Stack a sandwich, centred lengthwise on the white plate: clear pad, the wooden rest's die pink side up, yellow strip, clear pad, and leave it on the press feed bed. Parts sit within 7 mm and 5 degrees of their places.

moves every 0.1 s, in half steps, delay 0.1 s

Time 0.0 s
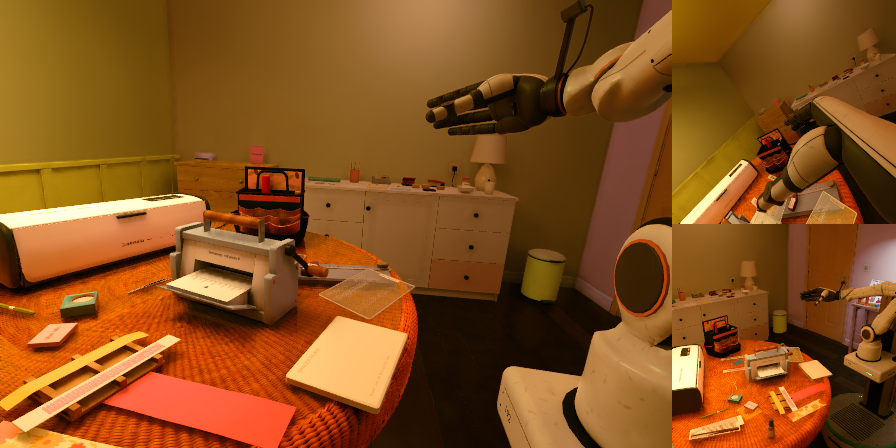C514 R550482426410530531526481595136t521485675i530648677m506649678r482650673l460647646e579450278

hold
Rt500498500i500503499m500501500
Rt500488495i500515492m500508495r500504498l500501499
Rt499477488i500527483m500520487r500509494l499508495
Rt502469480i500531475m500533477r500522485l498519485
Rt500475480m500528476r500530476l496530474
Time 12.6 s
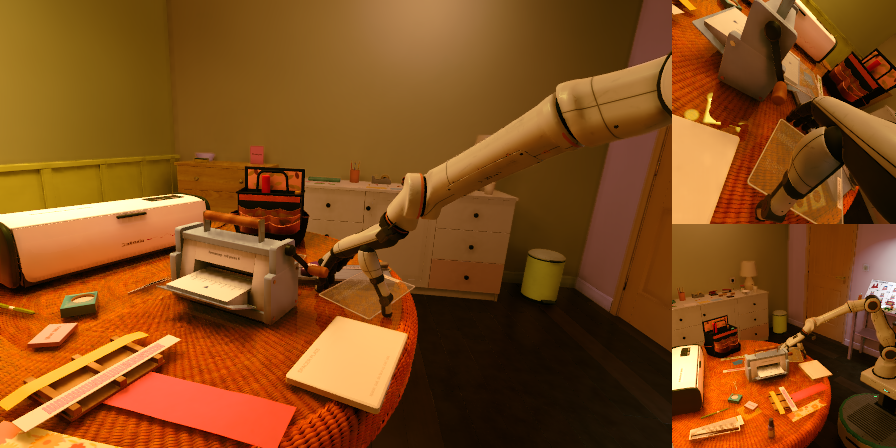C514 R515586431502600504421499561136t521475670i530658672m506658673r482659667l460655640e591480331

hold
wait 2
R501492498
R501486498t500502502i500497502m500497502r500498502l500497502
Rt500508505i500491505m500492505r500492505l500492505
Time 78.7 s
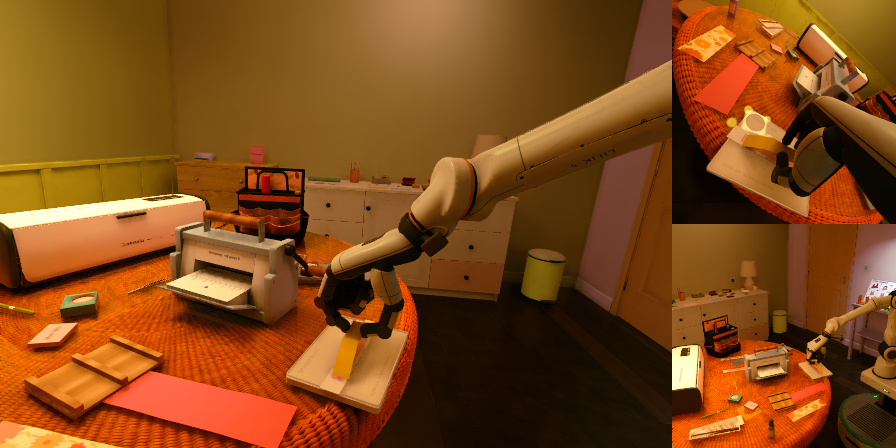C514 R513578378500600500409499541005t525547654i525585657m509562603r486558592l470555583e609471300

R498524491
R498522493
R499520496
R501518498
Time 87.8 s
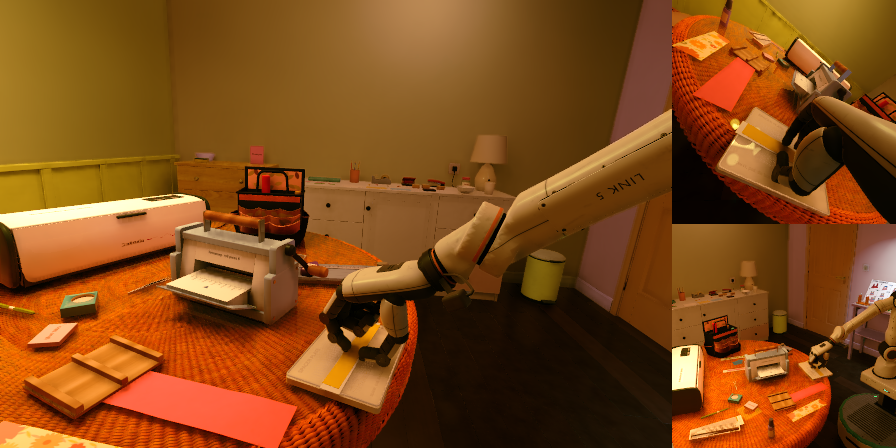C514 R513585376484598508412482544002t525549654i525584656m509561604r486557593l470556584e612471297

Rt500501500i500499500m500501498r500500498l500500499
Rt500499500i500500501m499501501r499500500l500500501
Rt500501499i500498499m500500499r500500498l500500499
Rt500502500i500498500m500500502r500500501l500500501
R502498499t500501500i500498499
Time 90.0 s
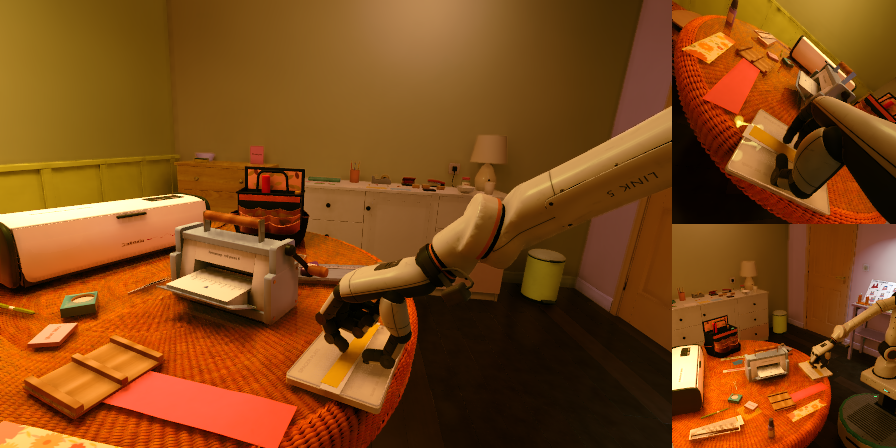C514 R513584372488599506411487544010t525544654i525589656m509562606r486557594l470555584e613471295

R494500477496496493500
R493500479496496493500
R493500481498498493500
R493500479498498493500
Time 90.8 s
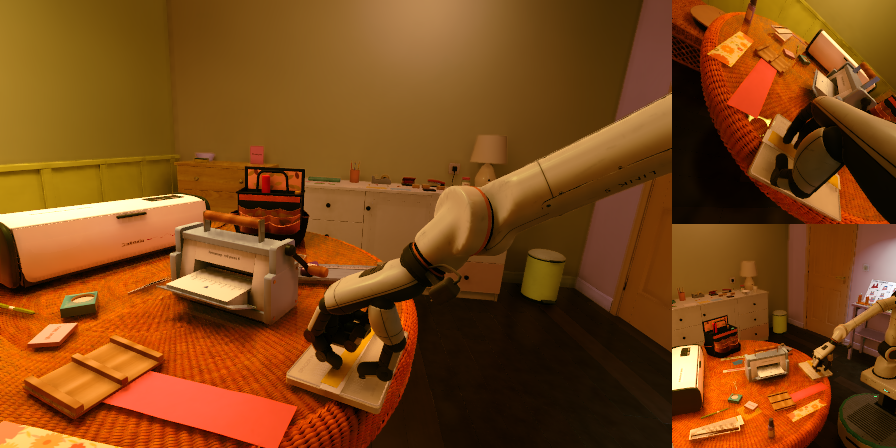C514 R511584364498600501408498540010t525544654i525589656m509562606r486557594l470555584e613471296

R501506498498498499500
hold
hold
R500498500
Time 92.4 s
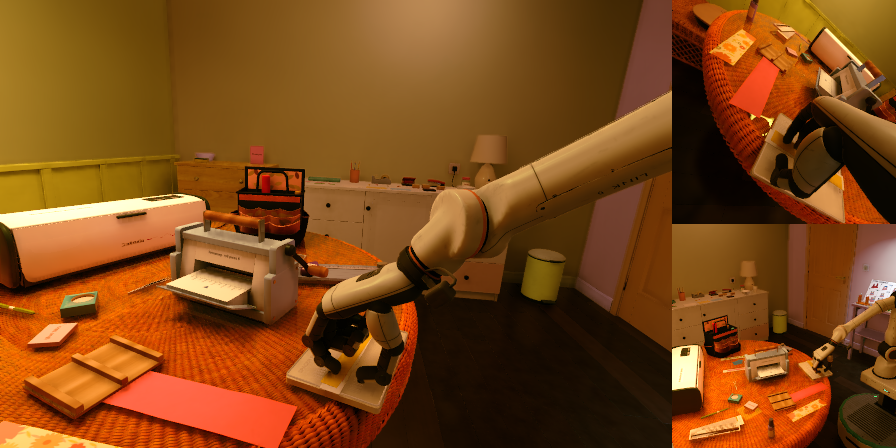C514 R511586363499600500408499539010t525544654i525589656m509562606r486557594l470555584e612471297

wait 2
R502500501
R504500499
hold
R504498499
R504498499
hold
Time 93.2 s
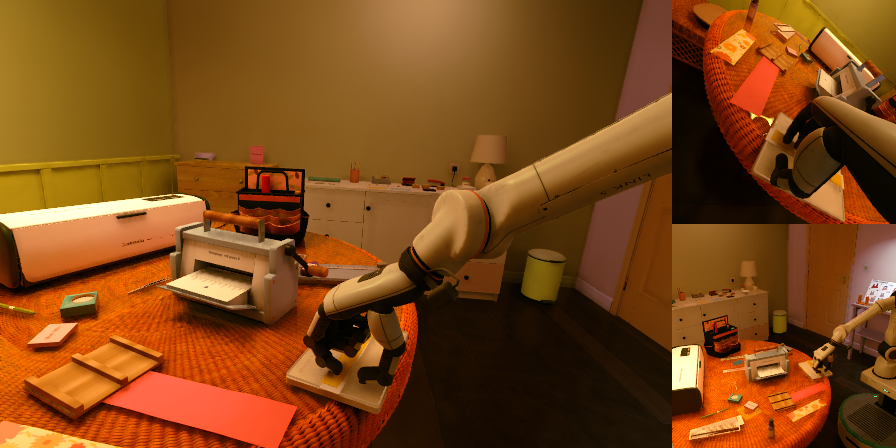C514 R511586363499600500408499539010t525544654i525589656m509562606r486557594l470555584e612471297

hold
R501500498
hold
hold
hold
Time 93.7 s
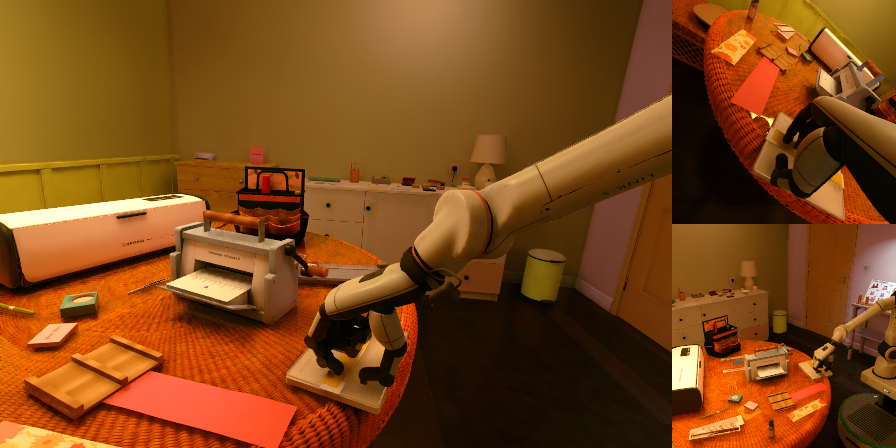C514 R512586363499600500408499539010t525544654i525589656m509562606r486557594l470555584e613471296

hold
R502500501
hold
R502500499
R505500497
hold
R504500499
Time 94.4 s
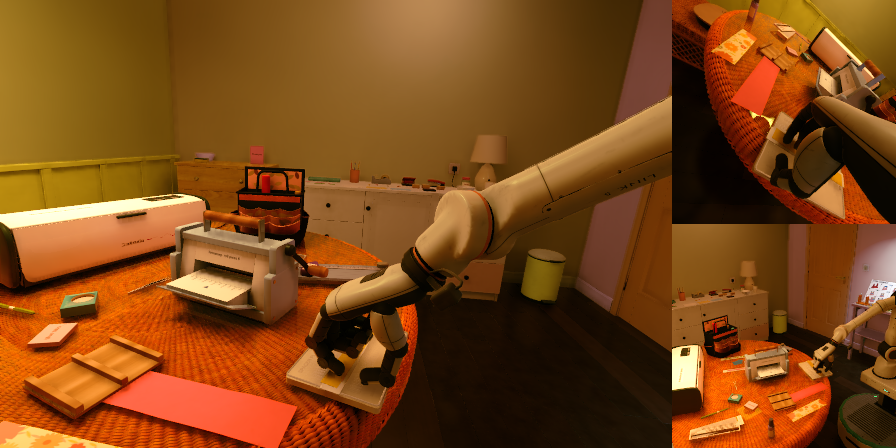C514 R512586362499600500408499539010t525544654i525589656m509562606r486557594l470555584e613471296

hold
hold
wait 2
R502498499i499501501
hold
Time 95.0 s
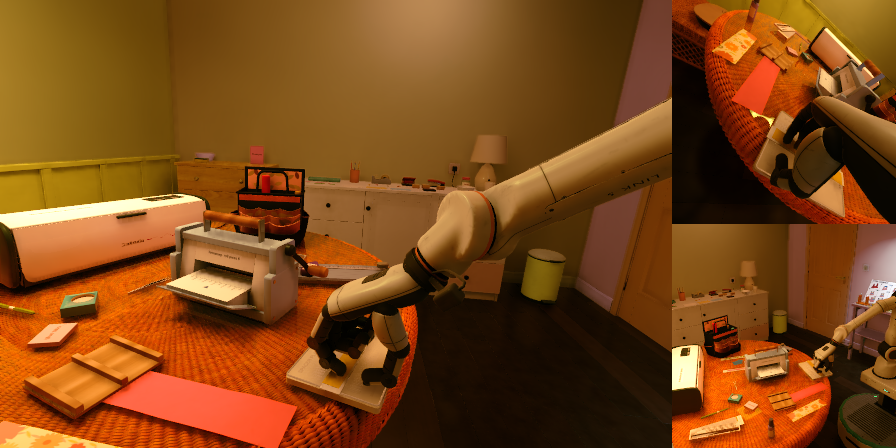C514 R513586362499600500408499539010t525544654i525589656m509562606r486557594l470555584e613471296

R502500499
R502500499
R504500499
hold
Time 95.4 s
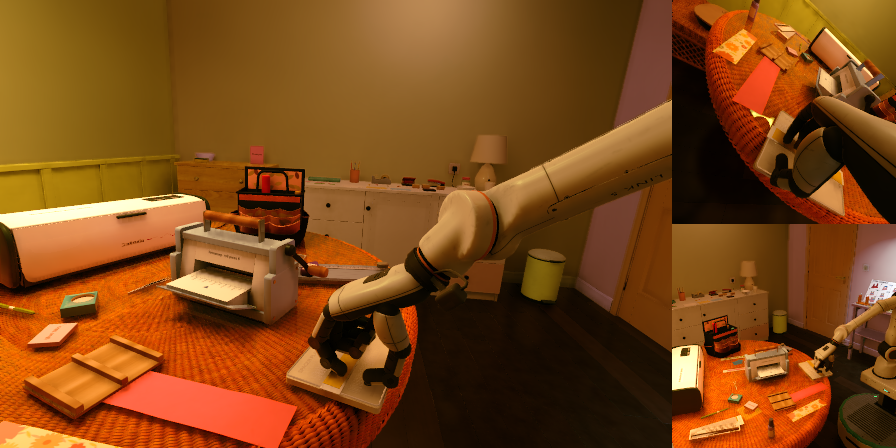C514 R513586362499600500408499539010t525544654i525590657m509562606r486557594l470555584e614471295

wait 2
R500498500i500499500
R500494500
R500486500
R500476500
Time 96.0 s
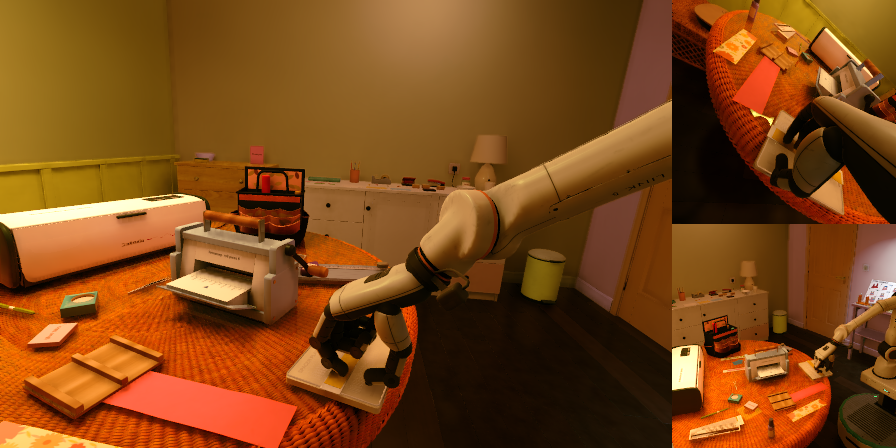C514 R513586362499600500408499539010t525544654i525589657m509562606r486557594l470555584e614471295

R499462504
R496450507499498502500
R493436517497496503500
R489426524495492503500
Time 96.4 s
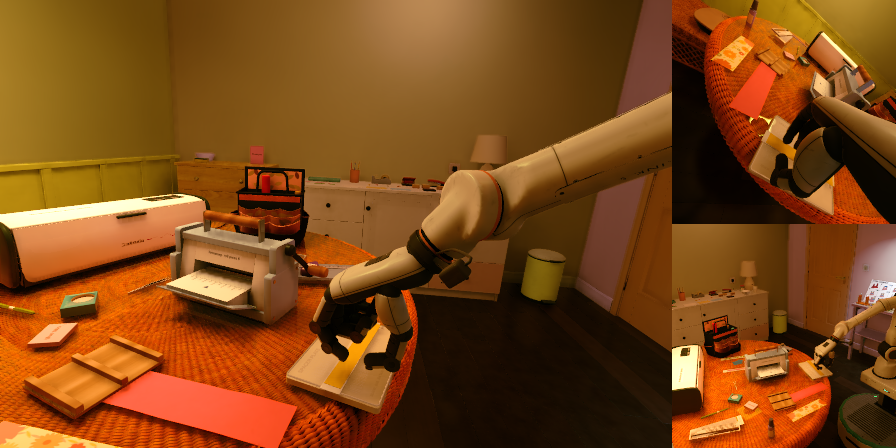C514 R513578363498600500408498539010t525544654i525589657m509562606r486557594l470555584e617471293

R485420531493490502500
R484422535491490502500
R486428534491490504500
R488440528493492504500
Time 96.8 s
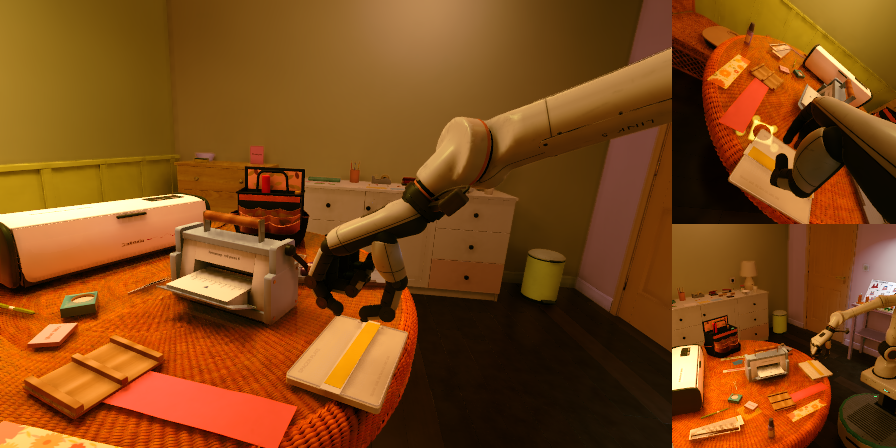C514 R510564368496600497406498534010t525544654i525589657m509562606r486557594l470555584e615471294

R490456520495494503500
R494474513
R498486506
hold
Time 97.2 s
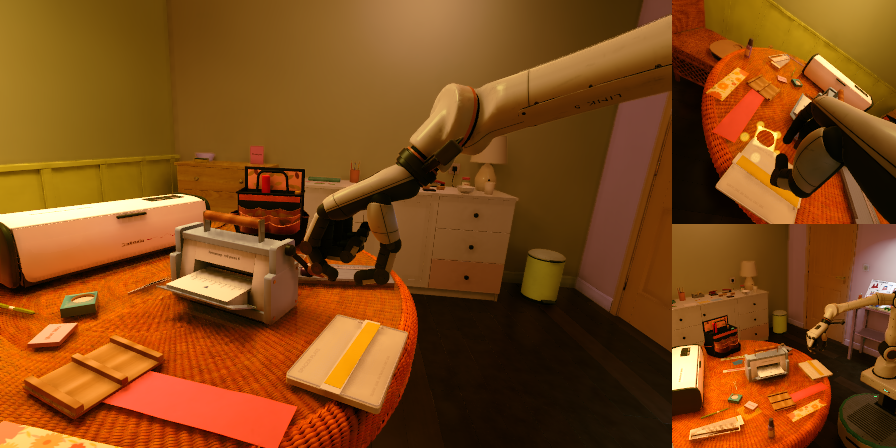C514 R508551373495600492404497528010t525544654i525589657m509562606r486557594l470555584e611471298

R500500500
R500500500
Ri500501500
Rt500492508i499514505m500502506r500500502
Rt499464519i496544507m498517530r499504521l501499509
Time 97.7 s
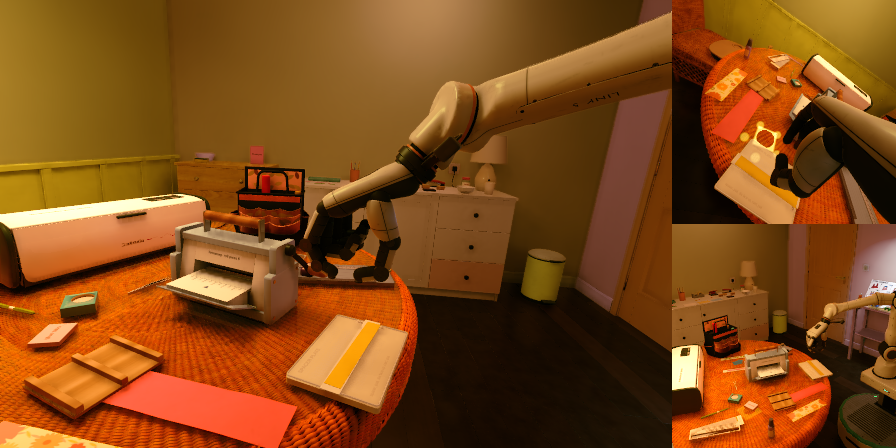C514 R508551373495600492404497529010t525544654i525589657m509562606r486557594l470555584e611471298

Rt497431513i498572499m496563552r496536555l498510542
Rt495418490i506576487m497600541r494593559l492559563
Rt495441480i504548485m498597514r496618528l482612533
R500498500500498500500t498470480i507524488m501559493r501588497l488608493
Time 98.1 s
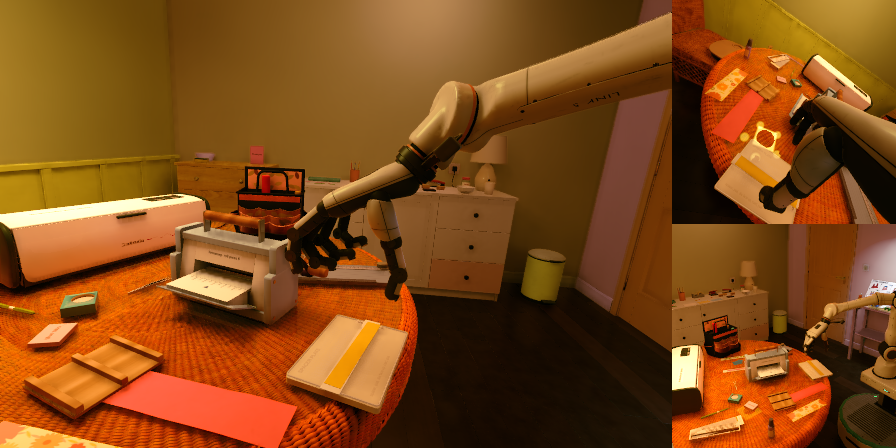C514 R508551373495600492404497529136t522479670i523660659m505618659r482591650l468566629e611471298

Rt501489490m501525493l492566467
Rt502496495m501513494r501515491l501522479
Rl501508490
Rl502503496 B500498500
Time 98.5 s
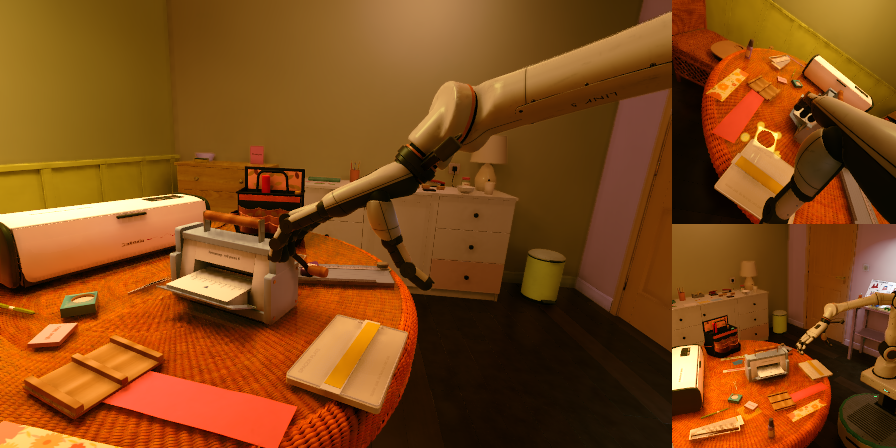C514 R508551373495600492404497528136t521448651i530684647m506681652r483680646l454676619e611471298

Rt500499499 B498491500
R502500501 B496482500
Rl499503496 B494472500
B492463500
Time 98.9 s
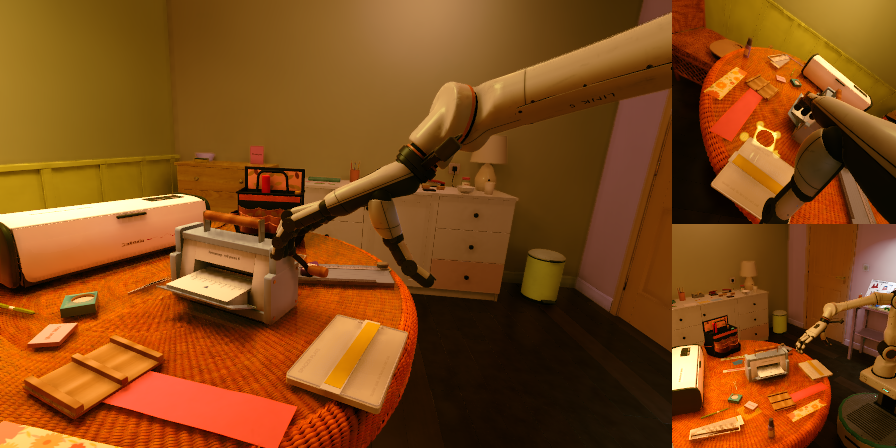C514 R508551375495600492404497528136t521447649i530684647m506685648r482686643l456677619e612471302

B490454500
B489447500
B488443499
B487438499
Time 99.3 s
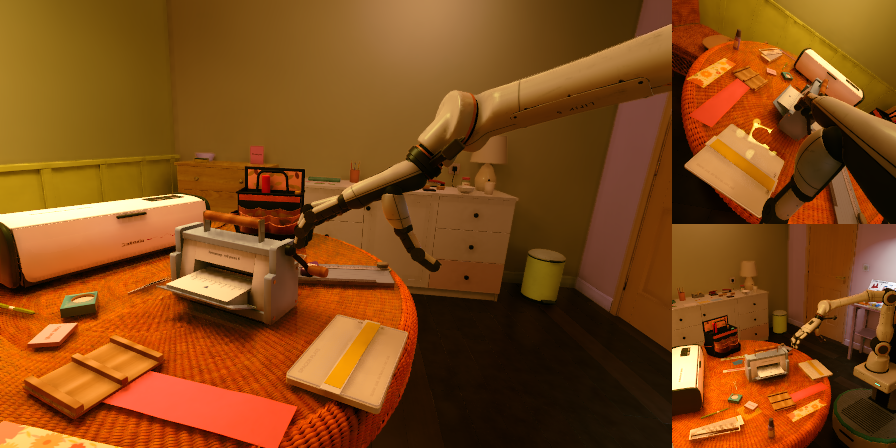C514 R517551395495600492404497528136t521447649i530684647m506685648r482686643l455680615e620471319

B487435500
B487433500
B486432500
B486435499
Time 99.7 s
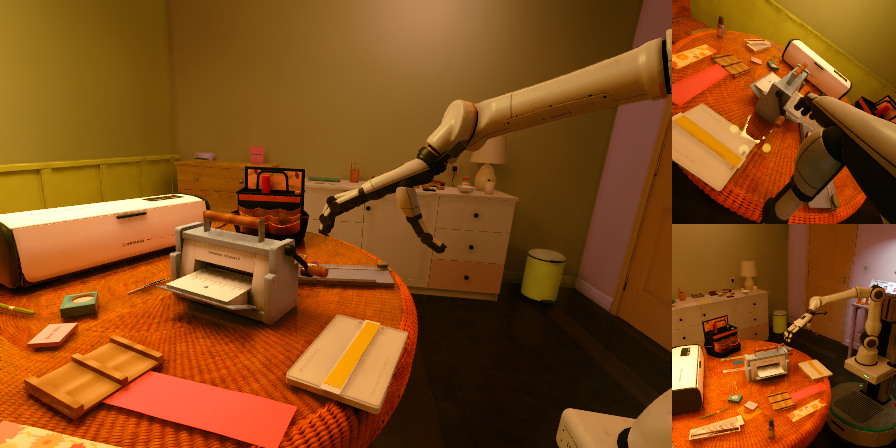C514 R527551421495600492404497528136t521447649i530684647m506685648r482686643l455680615e630471346

B487437500
B488441500
B489447500
B490453499
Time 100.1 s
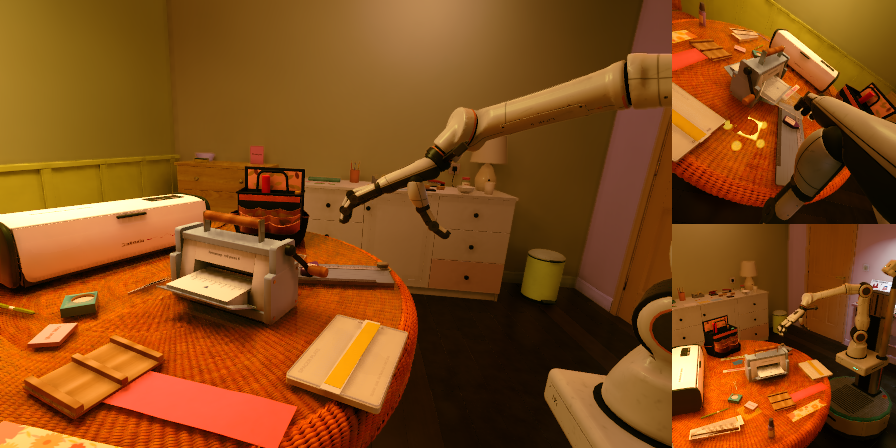C514 R538551448495599491404497528136t521447649i530684647m506685648r482686643l455680615e641471372

B491461499
B493469500
B496479500
B498488500
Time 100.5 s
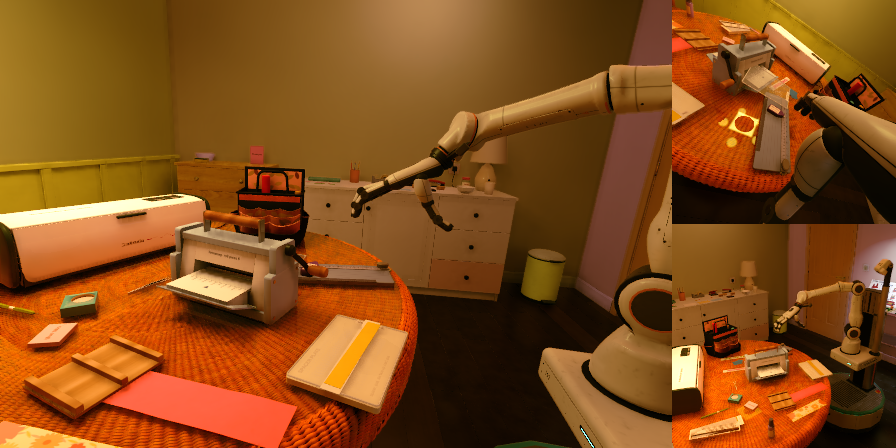C514 R545551465495599491404497528136t521447649i530684647m506685648r482686643l455680615e648471389

hold
hold
hold
hold
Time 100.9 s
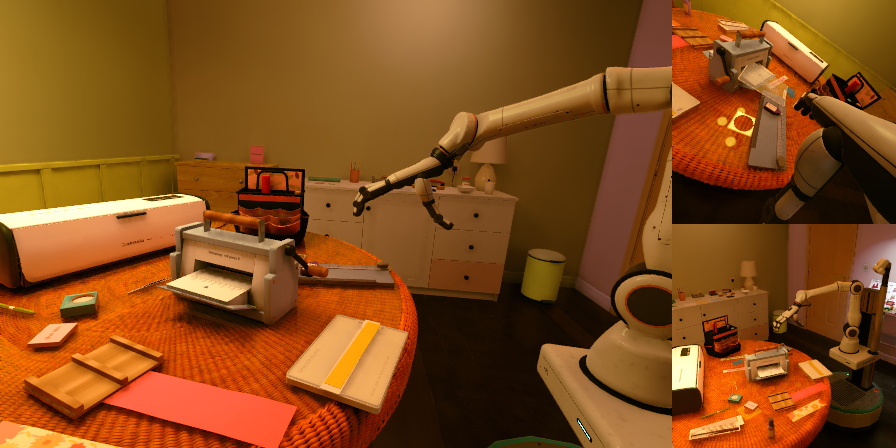C514 R546551467495599491404497528136t521447649i530684647m506685648r482686643l455680615e649471391

hold
R492500500t500505503i500495505m500495505r500495506l502495506
R479500500499498502500t500510508i500490511m500489511r500490511l503490512
R463502500498496501500t500512511i500489512m500488512r500488512l503490512
